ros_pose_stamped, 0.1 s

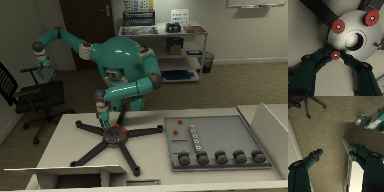R 284 -472 193, 1 0 -100, -35 94 0, 67, tips 0 -43 145, 12 41 147, -12 42 147. L 537 113 62, 1 0 -100, 65 76 0, 18, tips 0 19 146, 12 -16 147, -12 -16 146. Base. Camera 1268 613 872, -78 -27 -56, -31 95 -3
right_pose: {position: {x: 0.2844, y: -0.4716, z: 0.1925}, orientation: {x: -0.177, y: 0.984, z: -0.001, w: 0.003}}
right_gripper: {position: 0.0671}
right_thumb: {thumb_x: 0.0000, thumb_y: -0.0427, thumb_z: 0.1454}
right_index: {index_x: 0.0115, index_y: 0.0414, index_z: 0.1469}
right_middle: {middle_x: -0.0115, middle_y: 0.0415, middle_z: 0.1466}
left_pose: {position: {x: 0.5365, y: 0.1130, z: 0.0615}, orientation: {x: 0.345, y: 0.939, z: 0.000, w: 0.004}}
left_gripper: {position: 0.0176}
left_thumb: {thumb_x: 0.0000, thumb_y: 0.0186, thumb_z: 0.1456}
left_index: {index_x: 0.0115, index_y: -0.0162, index_z: 0.1469}
left_middle: {middle_x: -0.0115, middle_y: -0.0161, middle_z: 0.1464}
base: {forward: 0.0000, left: 0.0000, turn_left: 0.000}

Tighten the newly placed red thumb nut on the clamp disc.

right_pose: {position: {x: 0.2840, y: -0.4717, z: 0.1926}, orientation: {x: -0.177, y: 0.984, z: -0.001, w: 0.003}}
right_thumb: {thumb_x: 0.0000, thumb_y: -0.0431, thumb_z: 0.1454}
right_index: {index_x: 0.0115, index_y: 0.0417, index_z: 0.1469}
right_middle: {middle_x: -0.0115, middle_y: 0.0420, middle_z: 0.1465}
left_pose: {position: {x: 0.5364, y: 0.1121, z: 0.0595}, orientation: {x: 0.551, y: 0.835, z: 0.003, w: 0.003}}
left_gripper: {position: 0.0019}
left_thumb: {thumb_x: 0.0000, thumb_y: -0.0114, thumb_z: 0.1296}
left_index: {index_x: 0.0115, index_y: 0.0078, index_z: 0.1359}
left_middle: {middle_x: -0.0115, middle_y: 0.0049, middle_z: 0.1364}
base: {forward: -0.0002, left: -0.0002, turn_left: 0.000}
